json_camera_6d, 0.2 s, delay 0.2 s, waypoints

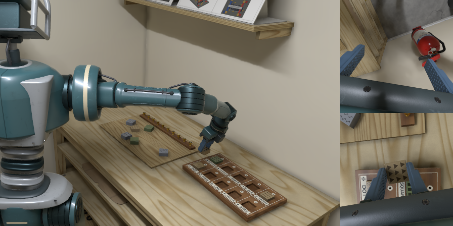R 145 141 1489, -34 70 63, 72 -24 65, 37. L -638 -278 1312, -5 91 41, -100 -2 -8, 110. Base. Camera 1688, 5 -91 -41
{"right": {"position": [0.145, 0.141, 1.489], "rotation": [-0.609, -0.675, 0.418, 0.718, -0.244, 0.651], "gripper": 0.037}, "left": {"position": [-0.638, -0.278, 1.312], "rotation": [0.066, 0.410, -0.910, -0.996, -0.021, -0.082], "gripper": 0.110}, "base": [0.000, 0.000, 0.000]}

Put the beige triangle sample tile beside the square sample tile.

{"right": {"position": [0.231, 0.189, 1.435], "rotation": [-0.492, -0.705, 0.510, 0.823, -0.186, 0.536], "gripper": 0.020}, "left": {"position": [-0.638, -0.278, 1.312], "rotation": [0.066, 0.411, -0.909, -0.996, -0.021, -0.082], "gripper": 0.110}, "base": [0.000, 0.000, 0.000]}
